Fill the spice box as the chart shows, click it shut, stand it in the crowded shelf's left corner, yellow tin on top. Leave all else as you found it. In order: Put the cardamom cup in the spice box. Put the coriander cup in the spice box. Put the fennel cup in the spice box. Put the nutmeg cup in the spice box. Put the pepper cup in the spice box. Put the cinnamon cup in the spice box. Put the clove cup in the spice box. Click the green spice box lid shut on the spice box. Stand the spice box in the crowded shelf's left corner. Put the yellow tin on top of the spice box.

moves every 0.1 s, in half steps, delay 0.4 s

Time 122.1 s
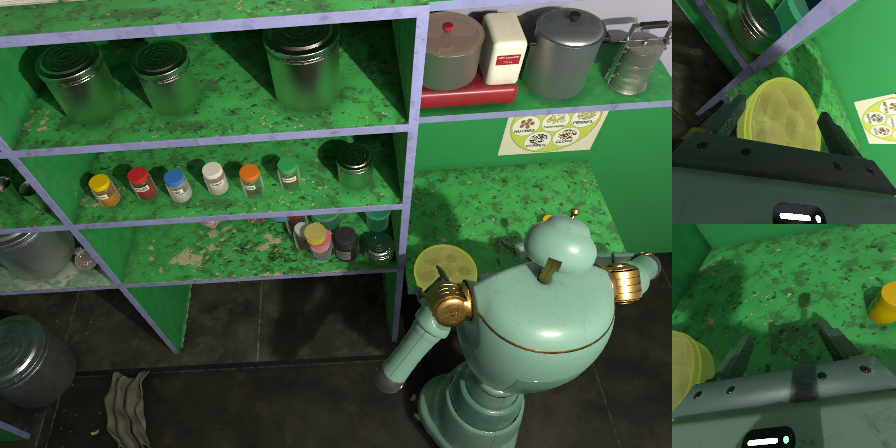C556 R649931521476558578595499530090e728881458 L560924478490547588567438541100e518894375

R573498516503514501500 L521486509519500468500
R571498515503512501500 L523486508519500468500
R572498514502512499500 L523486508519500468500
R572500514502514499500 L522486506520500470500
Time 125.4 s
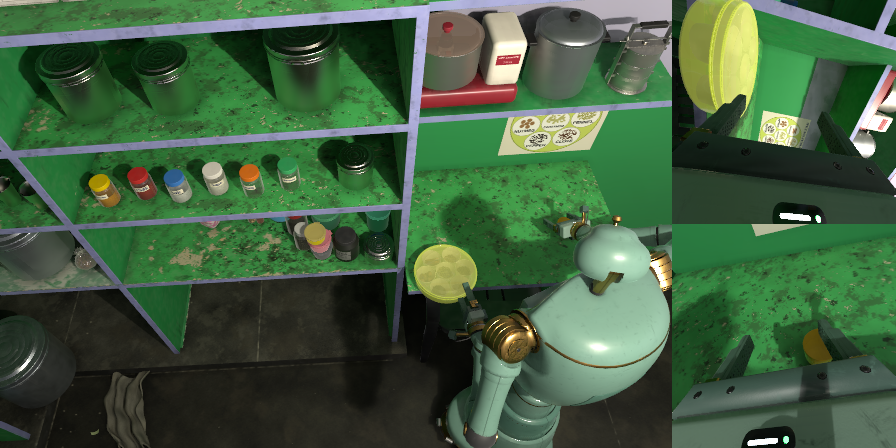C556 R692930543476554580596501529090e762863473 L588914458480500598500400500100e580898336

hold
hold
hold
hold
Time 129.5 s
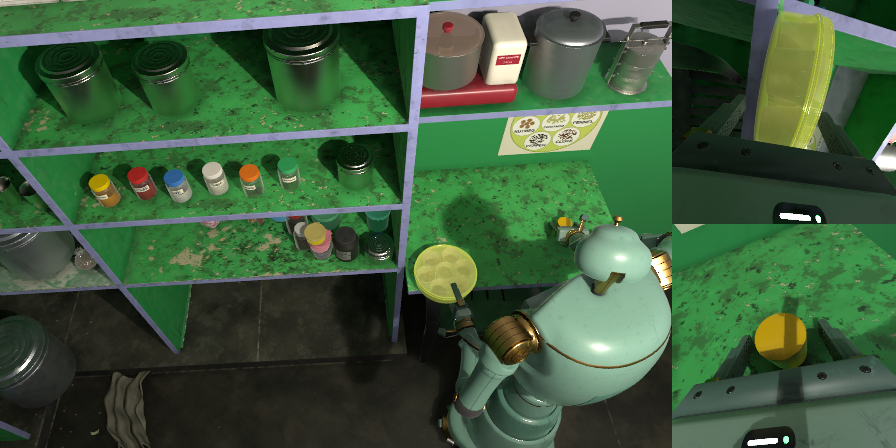C556 R705949548503554584600500496090e754876473 L583945475479500598500400500100e578909360

R498498500500500500493 L500500500
L500500500500500500504
hold
hold
hold
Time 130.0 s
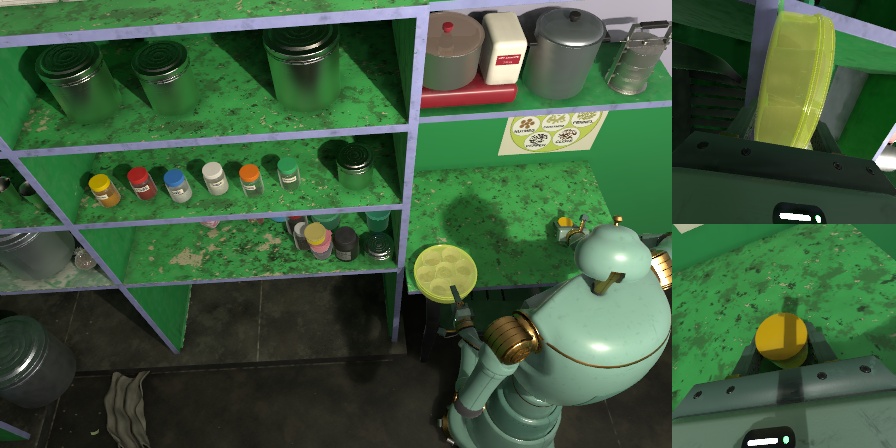C556 R705949548503554584600500496056e754876473 L583945475480500598500400500064e578909360

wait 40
L500498500
hold
hold
R502494500 L500494500
R502478498 L500486500
R500460498 L502476500
R498448498 L510466498502504502500
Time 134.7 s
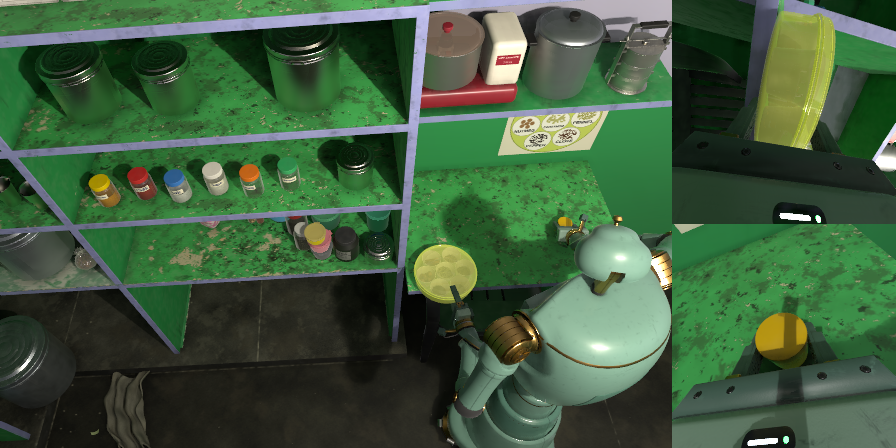C556 R705949548503554584600500496055e754876473 L583945475480500598500400500064e578909360

R497442495 L519462494504510501500
R481442479500494500500 L529472492504516501500
R463444461500486500500 L537484490504520499500
R449452441500480500500 L541492489502522500500
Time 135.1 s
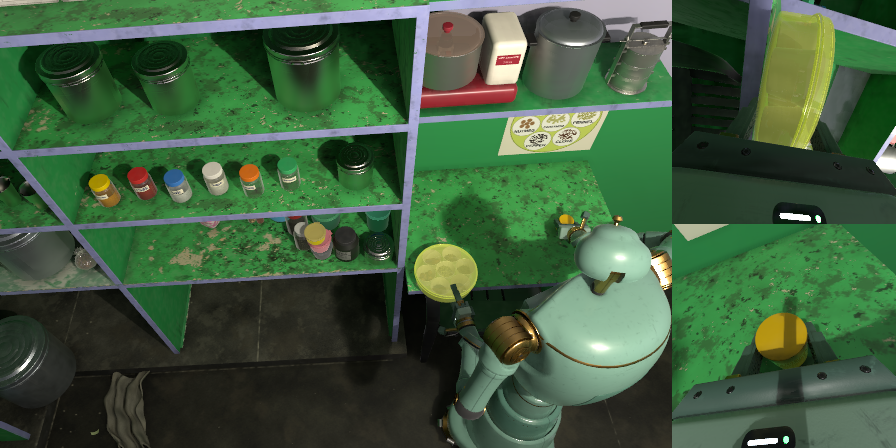C556 R705944548503554584600500496056e756873473 L584943475480502598499400502064e578909359

R440462427502478500500 L541494489502522502500
R435468422502476500500 L541494491504522501500
R433468422500476500500e500500500 L539494490504522499500
R433466422500476500500 L535496491502520500500
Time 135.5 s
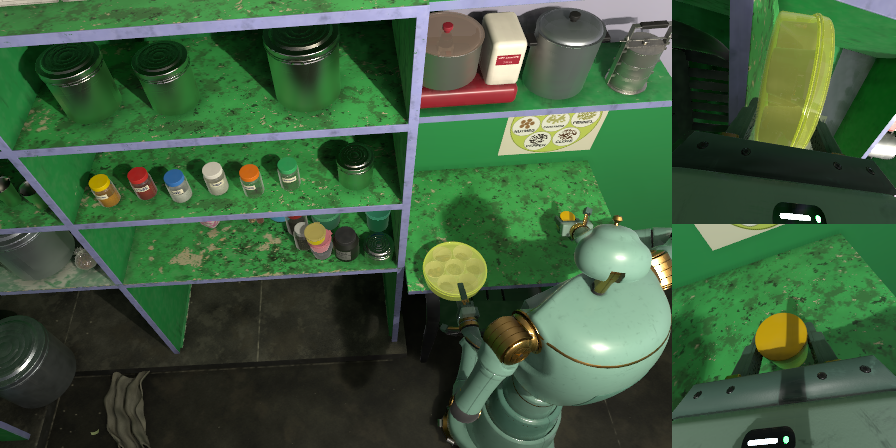C556 R700931542498555584600500503056e760868473 L590938473493501600499400501064e574907356

R436468426500476500500 L529496492502516502500
R446474438500480500500 L522496496502512502500
R462480455500486502500 L513496495502508500500
R479490476500492502500 L506496499
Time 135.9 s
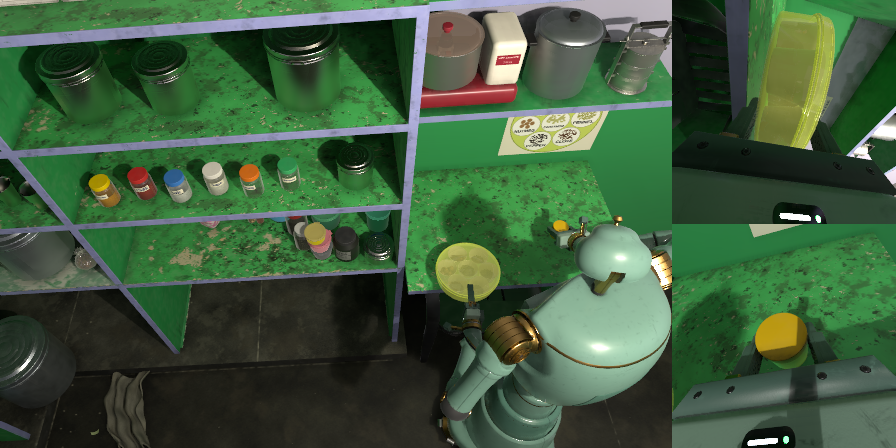C556 R686924526484555582598500520056e762867472 L599937471509501600500400501064e567905357

L504496499
L502496500
R500498500
hold
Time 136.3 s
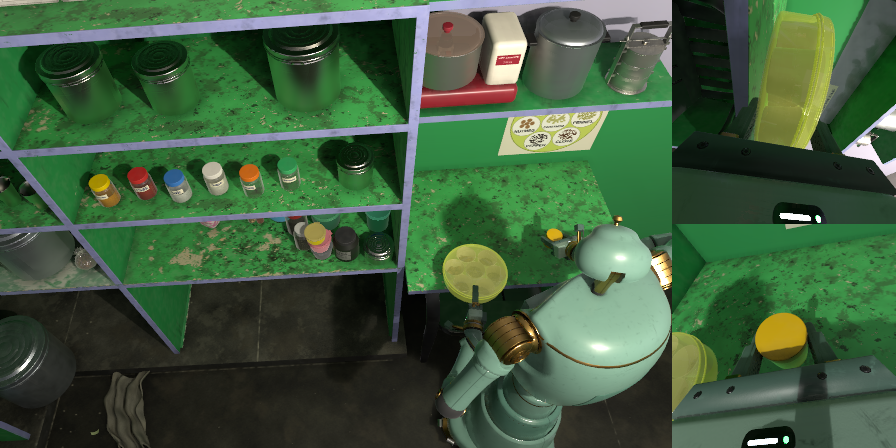C556 R676919514473555579595500532056e761869472 L603937470517502598500400502064e563903359

hold
E511500
E535500
E569500
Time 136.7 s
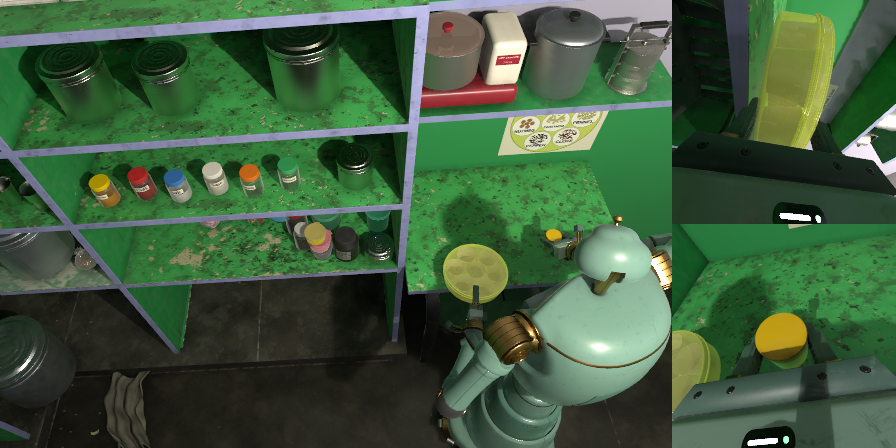C556 R676919514473554579595500532055e760869472 L603937470517502598500400502064e563903359

R502500498500500500504 E602500
E627500
E639500
R500498500 E635500
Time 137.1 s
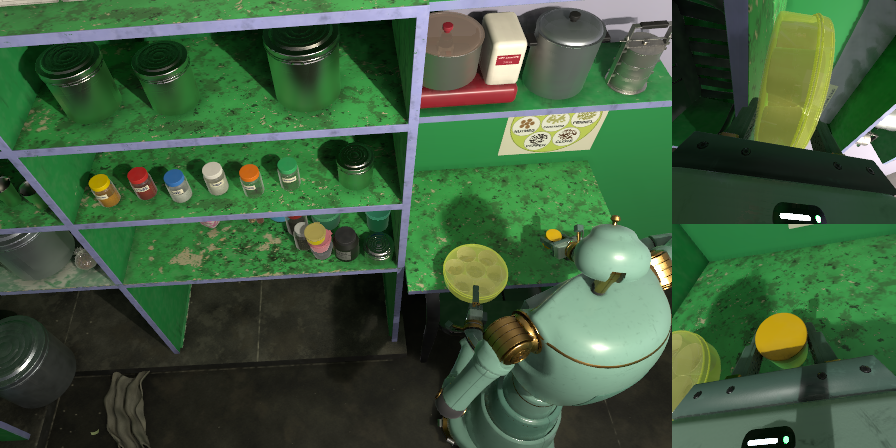C556 R676919514473554579595500532055e760869472 L603937470517502598500400502064e563903359

E618500
E587500
E551500
hold
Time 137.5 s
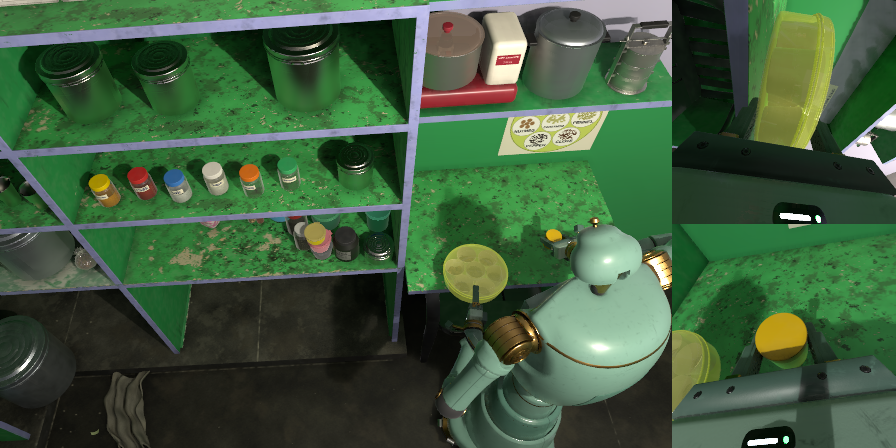C556 R676919514473555579595500532056e761869472 L603937470517502598500400502064e563903359

hold
hold
hold
hold
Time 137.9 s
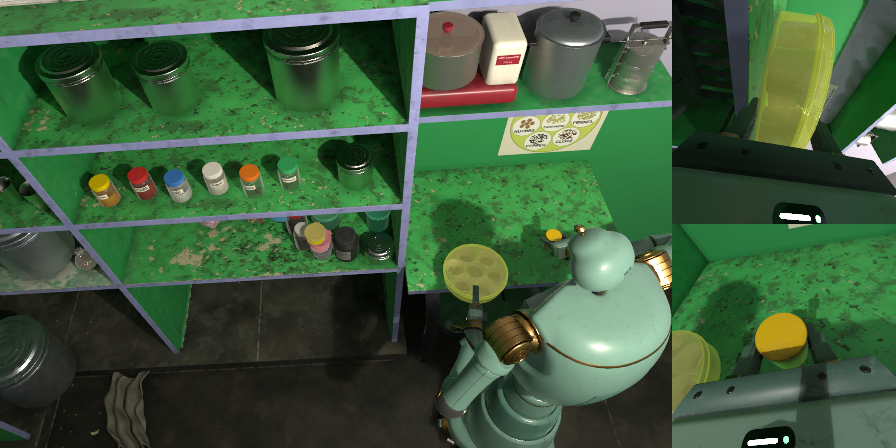C556 R676919514473555579595500532056e760869472 L603937470517502598500400502064e563903359

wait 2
B499504499
B497511496
B495518494
R496496496501500499500 B493524492
B492530489
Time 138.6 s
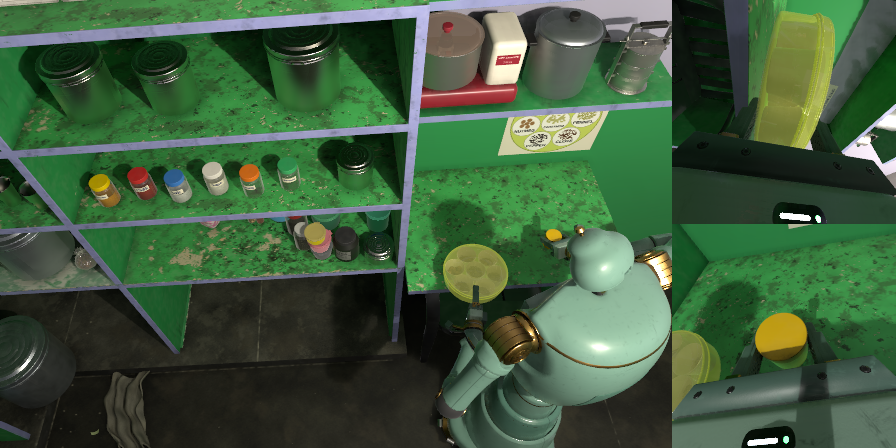C556 R676919514473555579595500532056e760869472 L603937470517502598500400502064e563903359

B491535487
B489539486
B488543485
B487546484
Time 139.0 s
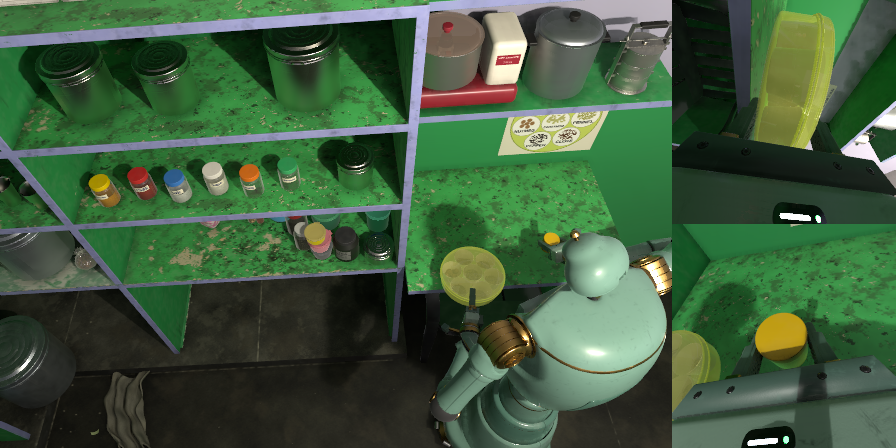C556 R672919509474554580595500531056e756869465 L599937467519502598500400502064e557903356

B487547484
B487548483
B488548483
B488547484
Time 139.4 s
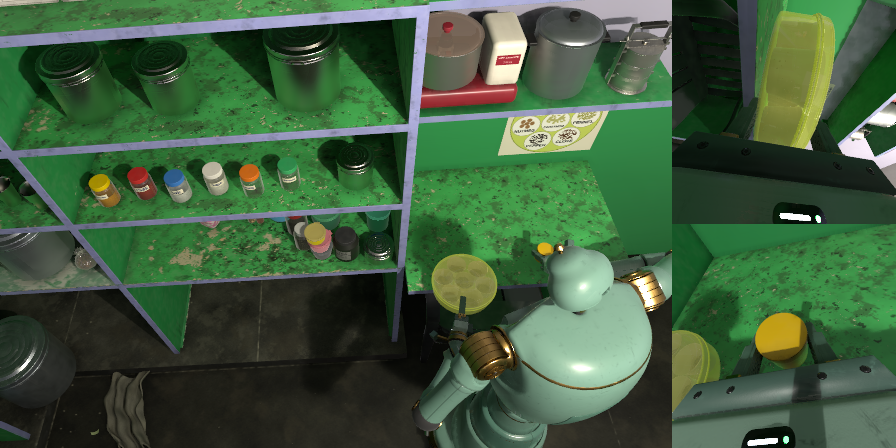C556 R664919498477554581596500527056e746869451 L589937458523502597500400502064e543903349

B488543485
B488540486
B490536487
B492531489
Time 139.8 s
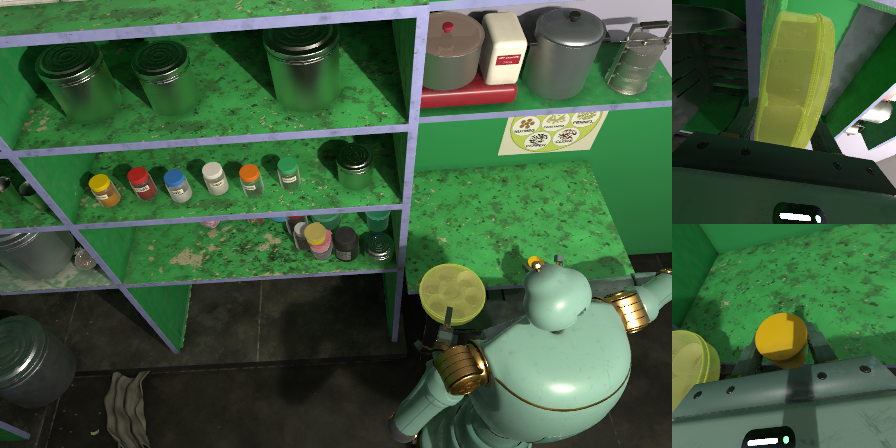C556 R652919484481554582597500522056e732869433 L576937448528502596500400502064e524903342

B493526491
B495519494
B497512496
hold
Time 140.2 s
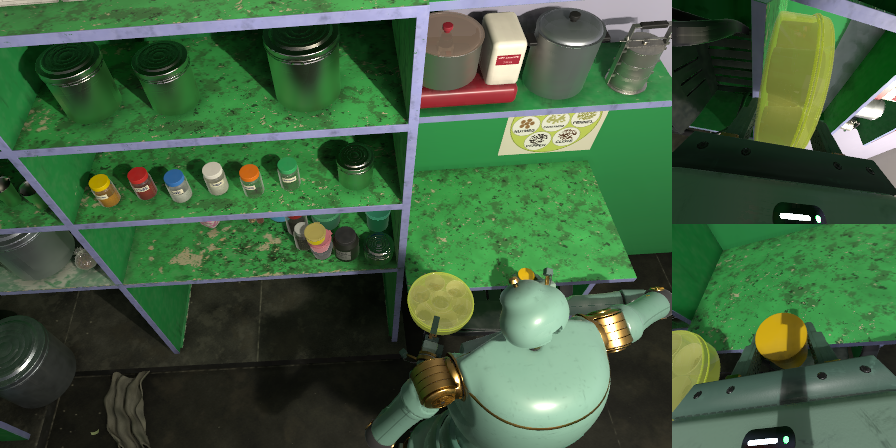C556 R642919472485554583598500518056e720869419 L564937440532502595500400502064e508903336

hold
R503500499
hold
hold
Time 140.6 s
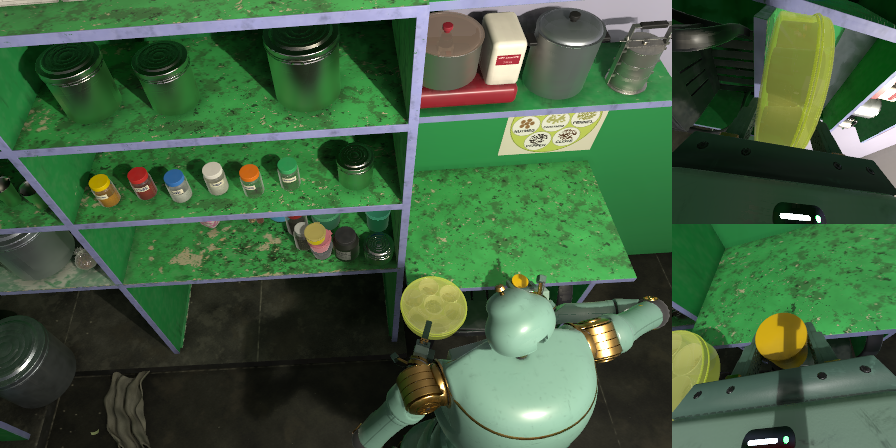C556 R636919467487554583599500516056e713869412 L558937436534502594500400502064e500903333

hold
hold
L500500500500500500500
B501502500
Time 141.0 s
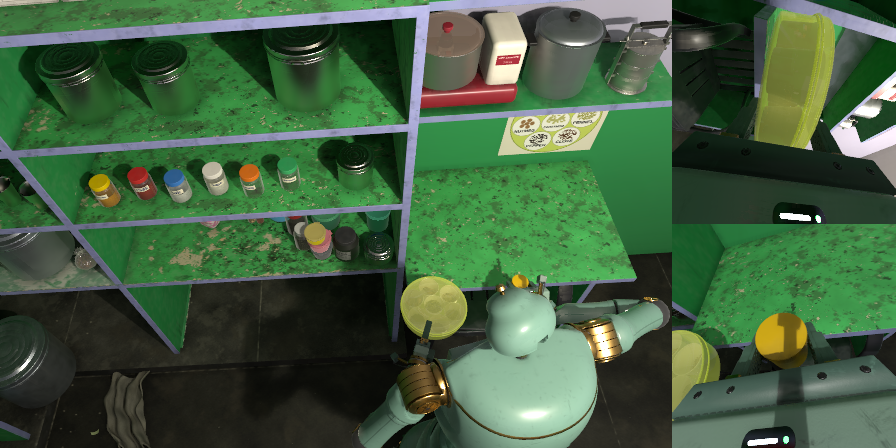C556 R637919467486554583599500516056e713869411 L558937437534502594500400502064e500903333

B502505500
B504510500
L498496499 B506514501
B507518501
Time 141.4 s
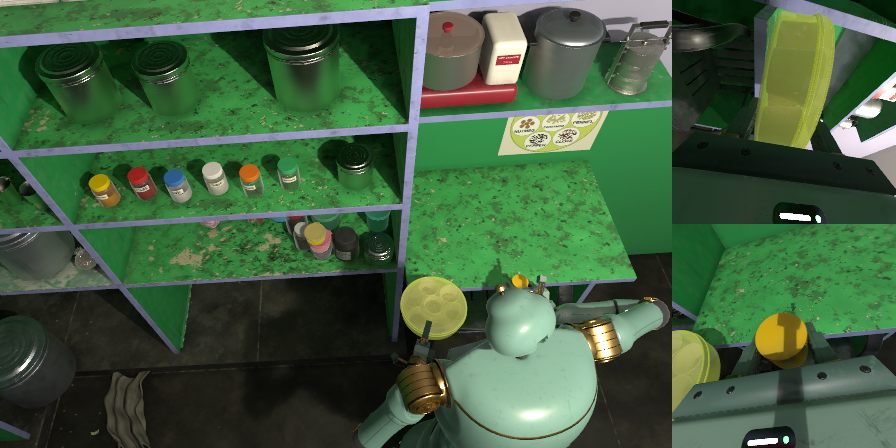C556 R637919467487554583599500516056e713869411 L558938437534503594501400502064e500903333

B509522501
B511527501
B512530502
B514534502
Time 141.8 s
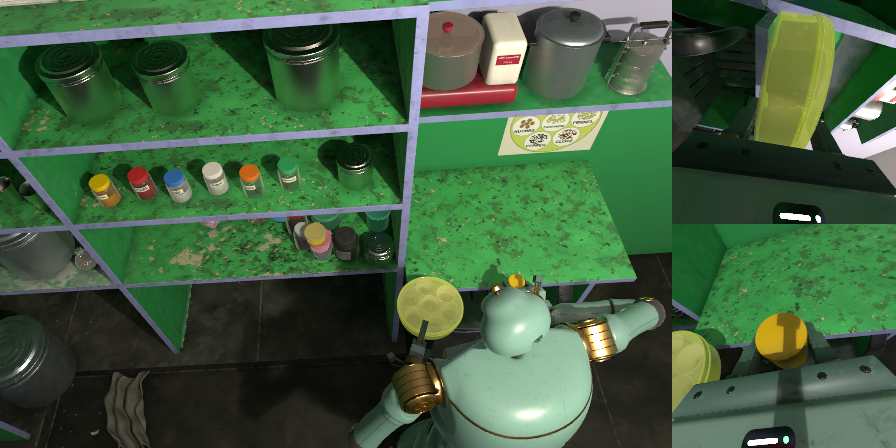C556 R633919468486554583599500516056e709869412 L554938437534503594501400503064e496903334

B516538502
B517541502
B518545502
B520548502
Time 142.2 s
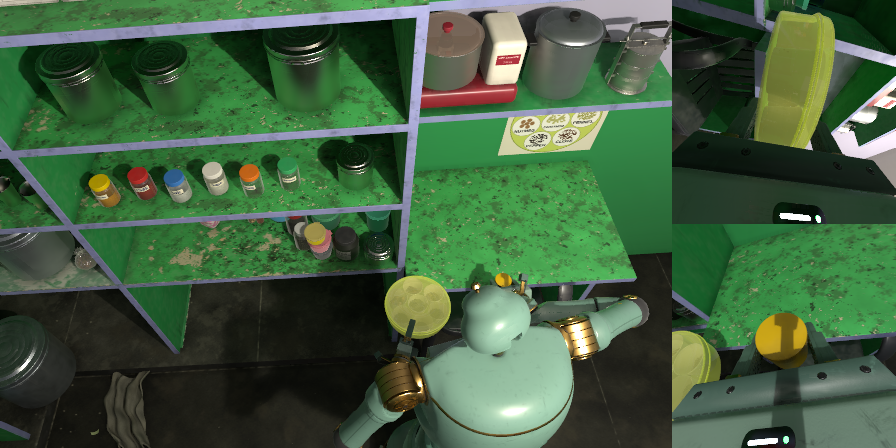C556 R623919469486554583599500516056e697869414 L544938438533503594501400503064e484903335

B522552502
B522554502
B523558503
B524559503
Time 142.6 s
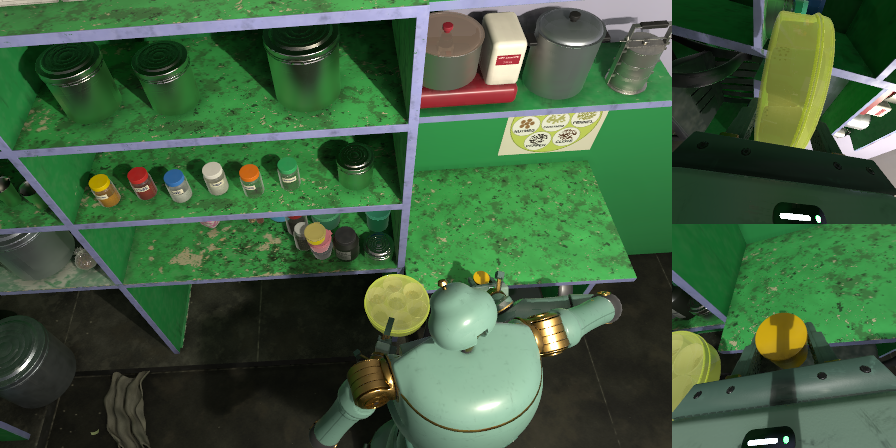C556 R604919472486554583599500517056e678869417 L525938440533503594501400503064e466903337

B526561503
B527564503
B527566503
B527568503
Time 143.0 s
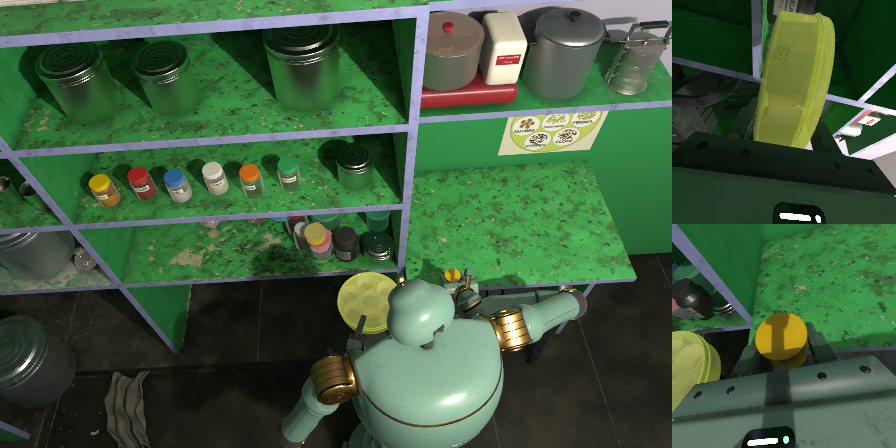C556 R576919476485554583598500518056e653869421 L497938444532503595501400503064e441903339

B528569503
B529570503
B529570503
B529571503
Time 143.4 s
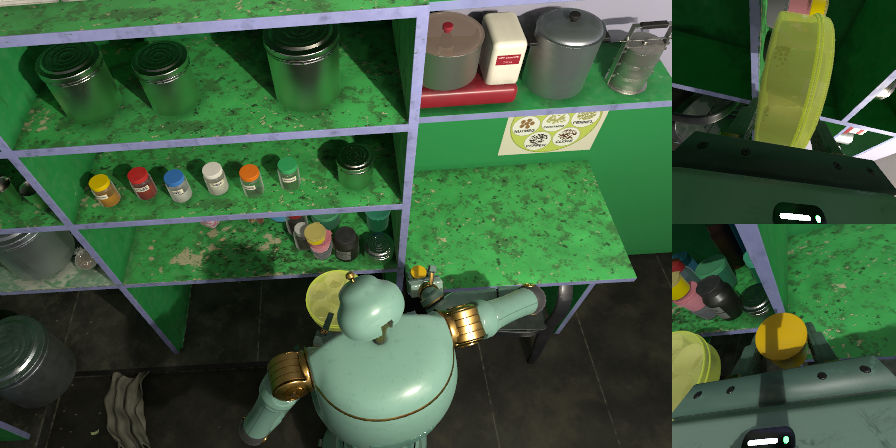C556 R546919480484554582598500519056e624869426 L468938447531503595501400503064e412903342

B530572503
B529571503
B529571504
L503496500 B529570504
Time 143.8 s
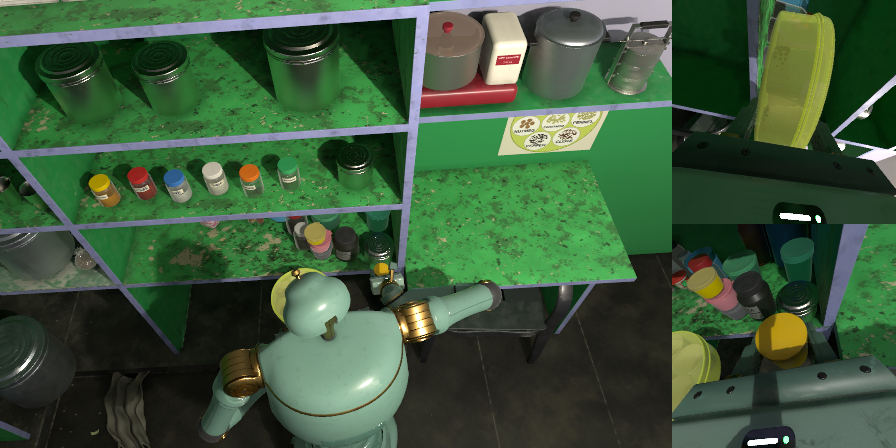C556 R517919483484554582598500519056e591869431 L439938450530503595501400503064e381903344

B529570503
B529570503
B528569503
B526566503
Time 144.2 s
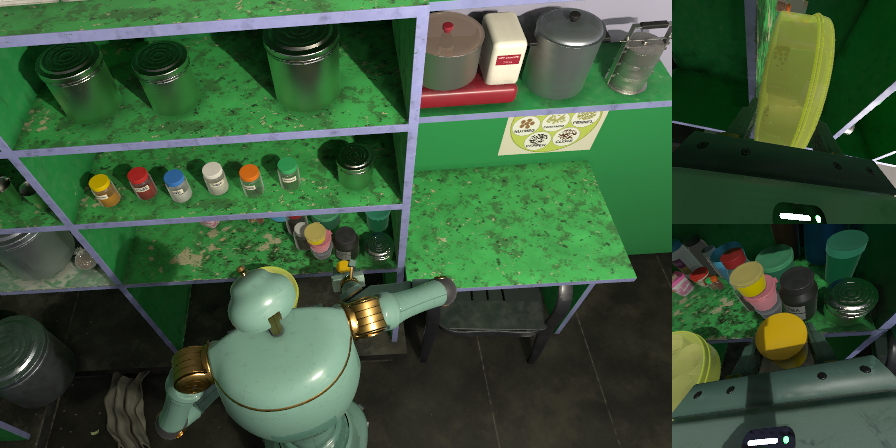C556 R479919487483554582598500521056e558869435 L401938453529503596501400503064e348903347

B526564503
B526563503
B525560503
B524558503
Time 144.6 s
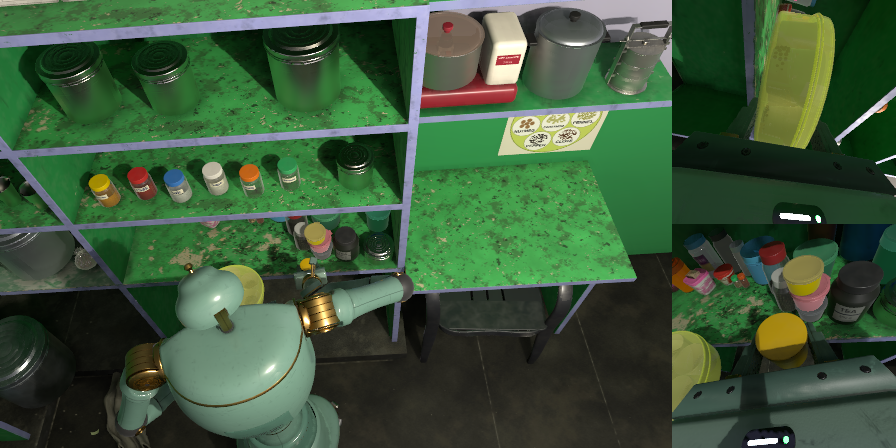C556 R446919491482554582598500521056e525869439 L368938456528503596500400503064e317903349

B523556502
B521552502
B521550502
B519546502
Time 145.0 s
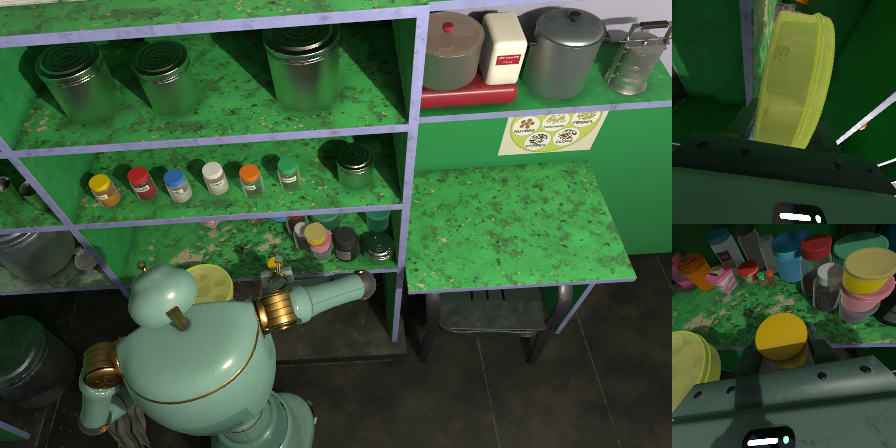C556 R416919493481554582597500522056e496869443 L339938458528503596500400503064e288903351

B518543502
B516540502
B514535502
B513532502
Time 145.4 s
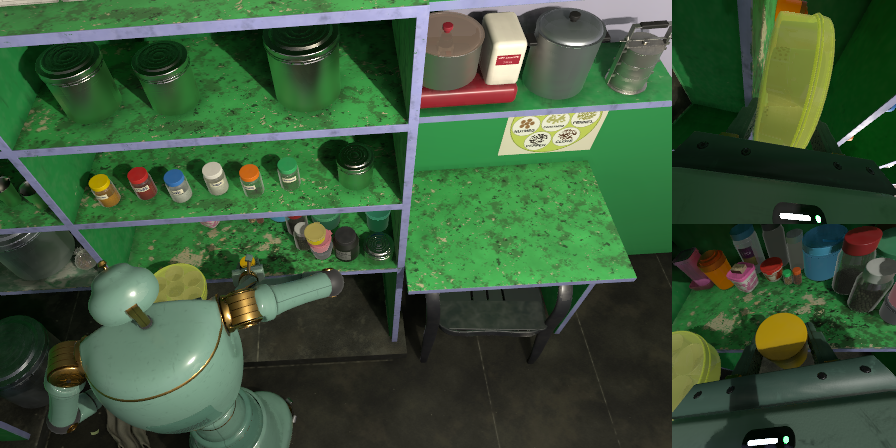C556 R391919495481554582597500523056e471869445 L314938459527503596500400503064e264903352

B512528501
B510524501
B508520501
B506516501
